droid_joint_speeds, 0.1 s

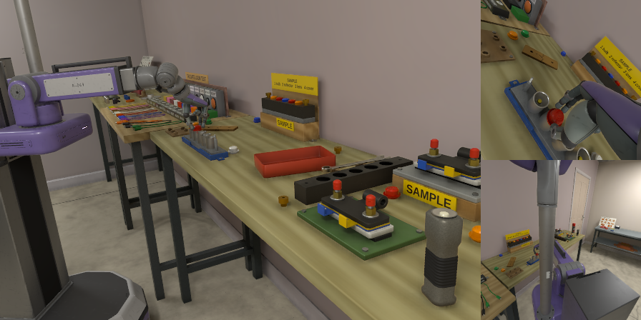R joints 1 92 30 31 -70 -58, 616 93 81, 0 0 -100, 61 79 0, 30, tips 14 26 121, 24 71 123, 6 71 123, -7 29 65, -17 31 57. Torso joints 668. Base. Camera 1025 -1361 387, -17 94 -29, 99 15 -8

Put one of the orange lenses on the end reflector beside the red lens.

[-0.11, 0.18, -0.008, -0.07, -0.10, 0.19, 0.54, 0.001, -0.020, 0.000, 0.000, 0.014, 0.000, 0.000, 0.016, 0.000, -0.005, 0.005, 0.012, -0.005, 0.005, 0.037, -0.001, 0.000, 0.000, 0.00]
